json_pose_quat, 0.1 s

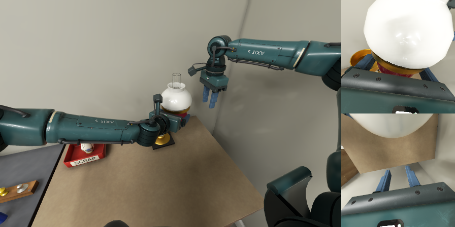R 481 -346 259, 0 0 -100, 100 -4 0, 41. L 509 -208 217, 65 -69 -31, -73 -69 0, 102. Base. Camera 111 -32 533, 75 -29 -59, -36 -93 0
{"right": {"position": [0.481, -0.346, 0.259], "rotation": [0.001, 0.722, 0.692, -0.002], "gripper": 0.041}, "left": {"position": [0.509, -0.208, 0.217], "rotation": [0.232, 0.743, -0.321, 0.540], "gripper": 0.102}, "base": [0.000, 0.000, 0.000]}

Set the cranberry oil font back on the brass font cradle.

{"right": {"position": [0.481, -0.345, 0.259], "rotation": [0.001, 0.722, 0.692, -0.001]}, "left": {"position": [0.550, -0.181, 0.230], "rotation": [0.213, 0.751, -0.295, 0.551], "gripper": 0.090}}
